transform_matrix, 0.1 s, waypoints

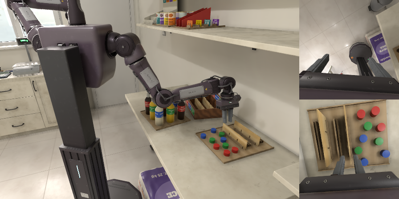R 214 -722 93, -19 -12 -97, -52 85 0, 24. L 433 297 439, 0 0 -100, 0 -100 0, 110. Base. Camera -745 -555 647, 87 25 -42, 26 -97 -4
right matrix: -0.831 -0.523 -0.191 0.214 -0.510 0.852 -0.119 -0.722 0.225 -0.002 -0.974 0.093; gripper: 0.024
left matrix: 1.000 -0.001 -0.001 0.433 -0.001 -1.000 0.000 0.297 -0.001 0.000 -1.000 0.439; gripper: 0.110
base: 0.000 0.000 0.000

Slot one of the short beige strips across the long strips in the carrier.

right matrix: -0.815 -0.545 -0.199 0.170 -0.529 0.839 -0.132 -0.748 0.238 -0.002 -0.971 0.093
left matrix: 1.000 -0.001 0.000 0.433 -0.001 -1.000 -0.001 0.298 0.000 0.001 -1.000 0.440
base: 0.000 0.000 -0.001
